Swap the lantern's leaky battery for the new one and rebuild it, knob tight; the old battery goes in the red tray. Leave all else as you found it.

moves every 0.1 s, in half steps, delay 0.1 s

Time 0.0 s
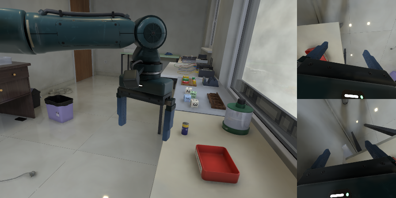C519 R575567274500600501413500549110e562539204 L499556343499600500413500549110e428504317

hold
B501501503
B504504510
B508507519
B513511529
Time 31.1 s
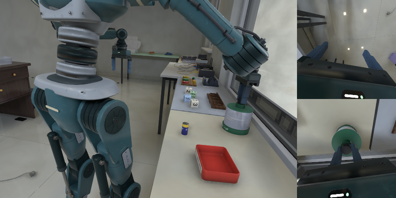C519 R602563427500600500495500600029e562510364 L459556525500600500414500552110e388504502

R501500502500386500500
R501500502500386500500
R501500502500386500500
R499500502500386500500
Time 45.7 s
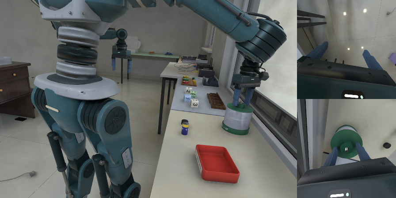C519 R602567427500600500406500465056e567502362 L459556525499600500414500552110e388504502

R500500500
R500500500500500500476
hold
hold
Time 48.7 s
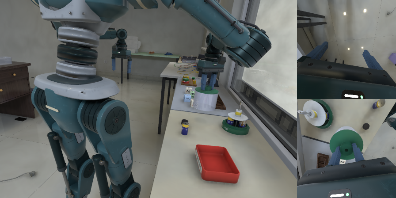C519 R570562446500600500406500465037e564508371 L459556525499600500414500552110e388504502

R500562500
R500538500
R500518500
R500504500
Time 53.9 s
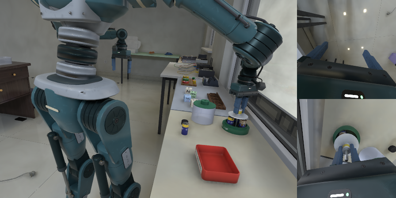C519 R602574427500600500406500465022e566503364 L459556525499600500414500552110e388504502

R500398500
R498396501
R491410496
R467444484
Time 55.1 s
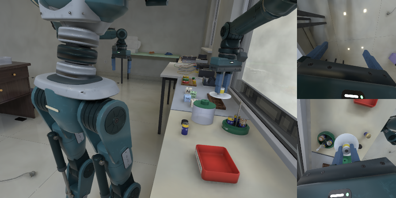C519 R570553412500600500406500465022e569473341 L459556525500600500414500552110e388504502

R498602499
R499614498
R500612500
R500608500
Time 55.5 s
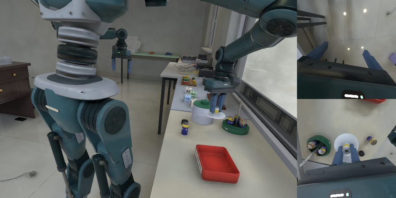C519 R570576412499600500406499465022e565491343 L459556525499600500414500552110e388504502

R500598500499500498500
R500572500
R500544500
R502520499
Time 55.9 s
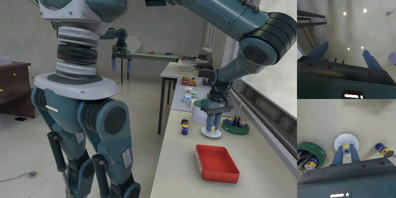C519 R570591412500600500406500465022e561501346 L459556525499600500414500552110e388504502

hold
hold
hold
R499502498500500500511
hold
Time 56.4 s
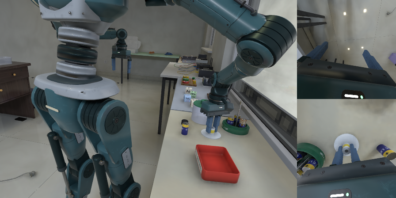C519 R570592412500600500406500465023e560502346 L459556525500600500414500552110e388504502

hold
hold
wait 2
R500474500
R500446500
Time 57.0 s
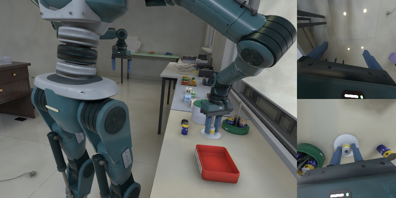C519 R570593412500600500406500465033e560502346 L459556525499600500414500552110e388504502

R501418502
R502398501
R509388504502500501500
R518392506505496503511
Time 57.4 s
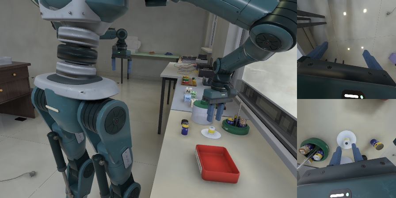C519 R570573412501600500406501465033e566487342 L459556525499600500414500552110e388504502

R543410513510492506500
R570430521517488508500
R592458527524484512500
R603484529526482514500
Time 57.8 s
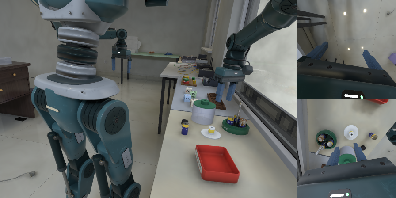C519 R581555415496599509409500458044e569475342 L459556525499600500414500552110e388504502

R604514526526482514500
R595538524524482512500
R567570519519486507500
R540592512510492506500
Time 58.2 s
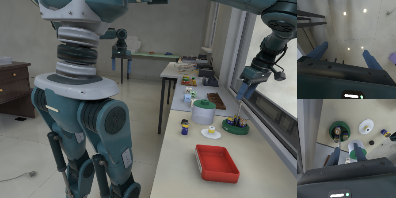C519 R601558420484596525414499448044e568487346 L459556525500600500414500552110e388504502

R518588504
R504566501
R498536501
R500514500
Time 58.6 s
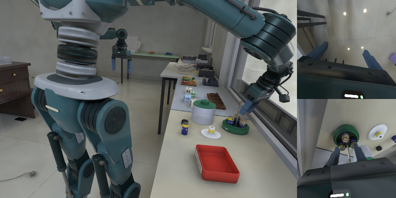C519 R606574422480594528416499445044e566500356 L459556525499600500414500552110e388504502

hold
hold
R498518501502500499500
R498536501
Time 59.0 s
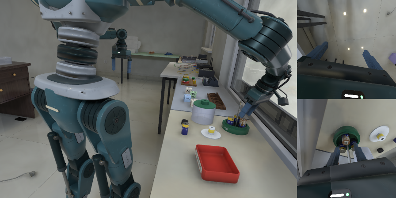C519 R606576422481594528416500445044e566501356 L459556525499600500414500552110e388504502

R498544501
R500538500
R499524498
R500508500
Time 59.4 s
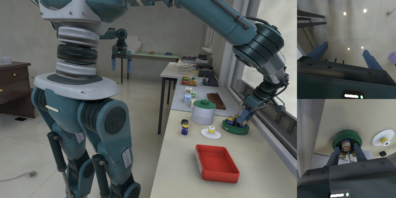C519 R606584422481594529416500445044e564505359 L459556525499600500414500552110e388504502

hold
R500500500500500500460
R500500500500500500460
R500500500500500500460
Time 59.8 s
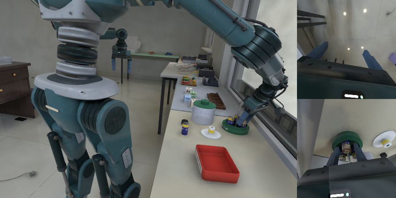C519 R606585422481594529416500445035e564506360 L459556525499600500414500552110e388504502

R500500500500500500465
hold
hold
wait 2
R500476500
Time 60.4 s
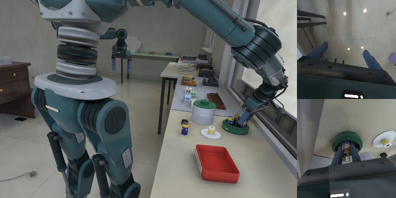C519 R606585422481594529416500445025e564506360 L459556525499600500414500552110e388504502

R500448500
R499420496500502500500
R491412490500506500500
R475432469500522500500e508424428
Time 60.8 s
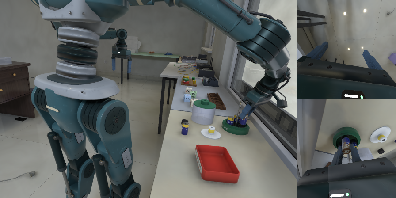C519 R606573422482594529416501446025e566497352 L459556525499600500414500552110e388504502

R460462451500536500500e505392416
R449484439500544500500e515350440
R442496437501548502500e522324482
R438500430501554502500e520328522
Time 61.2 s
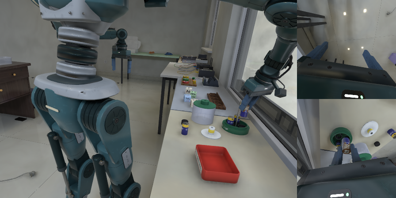C519 R598566413490594532406501466025e568477340 L459556525499600500414499552110e388504502

R437500418500560500500e511354543
R433500410500560500500e509380566
R431500413501560502500e515416587
R434500414500562500500e513454579
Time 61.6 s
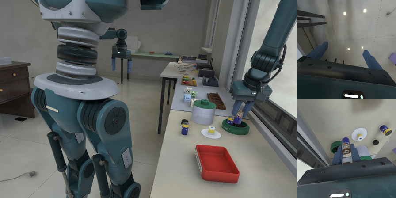C519 R584566396503594534400500508025e571445349 L459556525499600500414499552110e388504502

R430500417502562499500
R433500412499562498500
R433498412500560500500
R439508419500556500500
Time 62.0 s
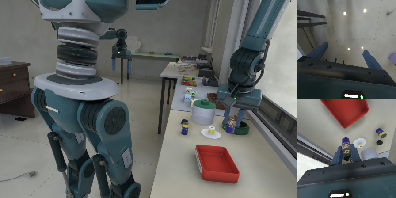C519 R569566377518594529414500552025e573440359 L459556525499600500414500552110e388504502

R450524435500546500500
R465540455500530500500
R484550477500514500500
R496542493
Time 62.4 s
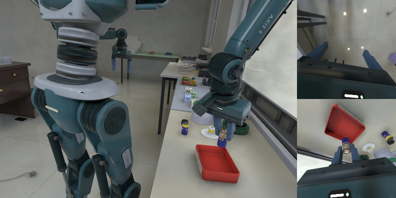C519 R558570363526594522437500577025e573449351 L459556525500600500414500552110e388504502

hold
R499502502
hold
hold
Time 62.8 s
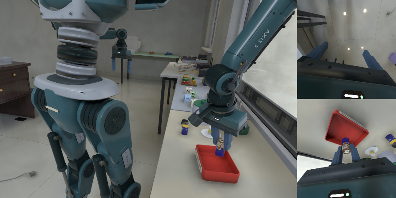C519 R558576362527594521438500578025e572455347 L459556525499600500414500552110e388504502

R500516500
R500532500
R500542500
R500542500
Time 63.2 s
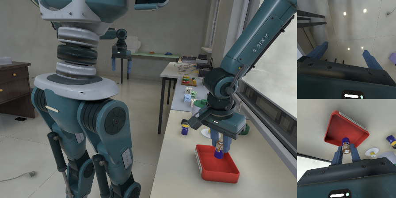C519 R558579362527594521438500578025e571458345 L459556525499600500414500552110e388504502

R500534500
R500522500
R500510500
R500504500
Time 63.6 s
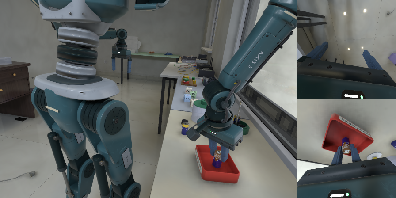C519 R558587362527594521438500578025e569465339 L459556525499600500414500552110e388504502

hold
hold
R500500500500500500511
hold
hold
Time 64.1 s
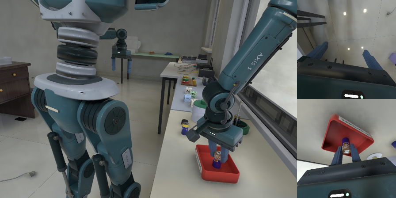C519 R558587362527594521438500578031e569465339 L459556525499600500414500552110e388504502

hold
hold
hold
R500486500
R500468500500500500508
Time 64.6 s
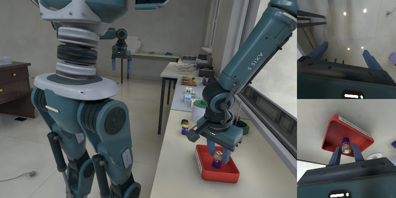C519 R558587362527594521438500578036e569465339 L459556525499600500414500552110e388504502

R500448500
R500436500
R500444500
R501460502
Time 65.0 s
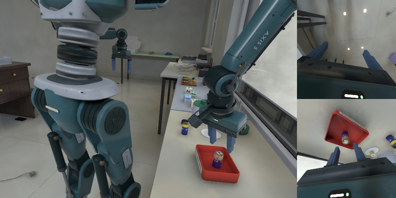C519 R558574362527594521438500578044e572453348 L459556525499600500414500552110e388504502

R501480502
hold
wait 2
R495502505501498502500
R483508521506494507500
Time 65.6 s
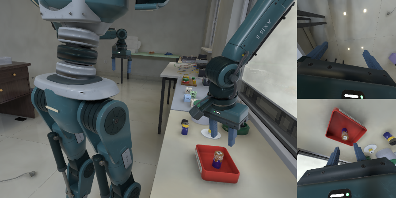C519 R558571362527594521438500578044e573451350 L459556525499600500414500552110e388504502

R468514542512488513500
R452516562517480518500
R435516582523474523500
R422512595526466526500
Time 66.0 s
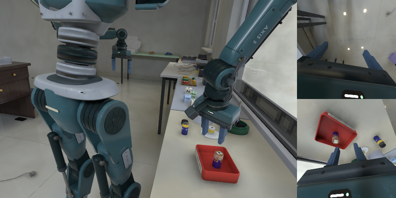C519 R551574370517594530432489572044e572453348 L459556525499600500414500552110e388504502

R414504604530458527500
R410494605532450527500
R411486602534444520500
R419482592532438512500
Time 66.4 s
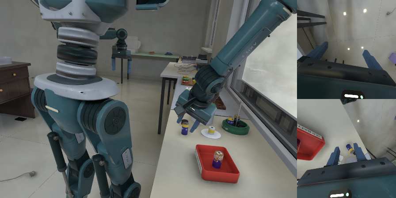C519 R533575391487586550419462544044e570462341 L459556525499600500414500552110e388504502

R430480579530436504500e475558467 Le501500502
R449482565528438495500e470560465 Le502498499
R470490549523440486500e465560464
R493500535517444477500e463562469
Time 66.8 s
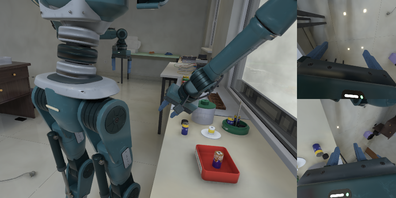C519 R519571408459573555411454494044e565474335 L459556525499600500414499552110e388503501

R515506525511450470500e462558473
R537512515503458466500e463552477
R553518505498468463500e462548481
R562518498494476462500e462544483
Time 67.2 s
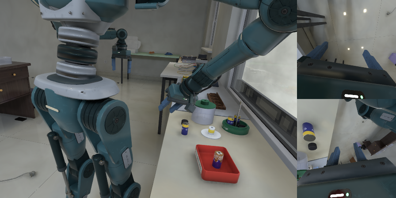C519 R521572414456578545413474458044e557486329 L459556525499600500414500552110e388504501

R566516493491482465500e465540486
R565512489488488470500e470534489
R558510487489494474500e473528493
R548506487490496480500e478522495
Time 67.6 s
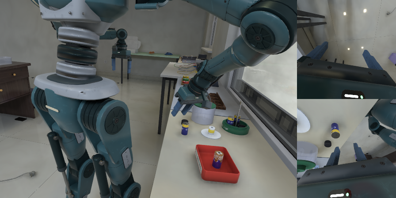C519 R535575413471589534416493446044e550495326 L459556525499600500414500552110e388504501

R534504489492498486500e485516498
R519502493e493506498
R505500497497500497500e498502499
hold
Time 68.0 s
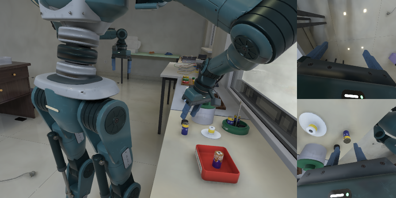C519 R543576411481594529417500445044e547498325 L459556525499600500414500552110e388504501

R501500502500500500500
hold
R498502501
R492514500
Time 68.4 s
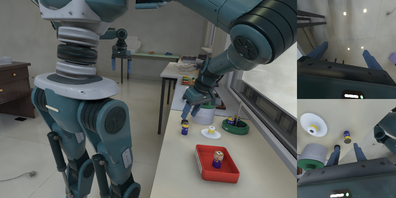C519 R543576411481594528417500445044e547498325 L459556525499600500414500552110e388504501

R488526503
R492538502
R496544501
R498540499
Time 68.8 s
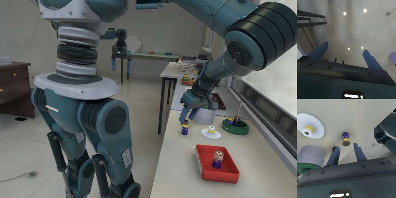C519 R541581411481594528417500445044e545502326 L459556525499600500414500552110e388504501

R500530500
R500516500
hold
hold
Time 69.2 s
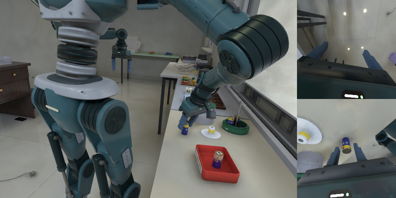C519 R541588411481594528417500445044e543505327 L459556525499600500414500552110e388504501

R500500500500500500460
R500500500500500500460
R500500500500500500460
R500500500500500500465
hold
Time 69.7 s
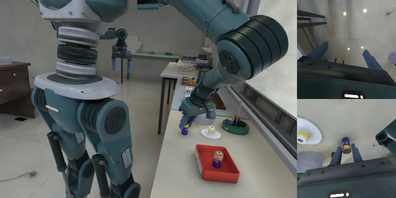C519 R541588411481594528417500445025e543505327 L459556525499600500414500552110e388504501

hold
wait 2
R500476500
R500450500
R500422500e521456484
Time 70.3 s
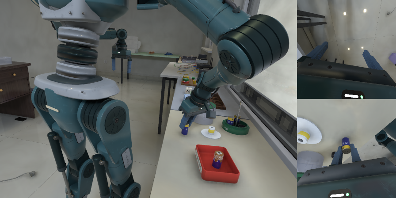C519 R541586411481594528417500445025e543504327 L459556525499600500414500552110e388504501

R502404499e523446484
R507396502e525442485
R516398504e522448490
R542412510
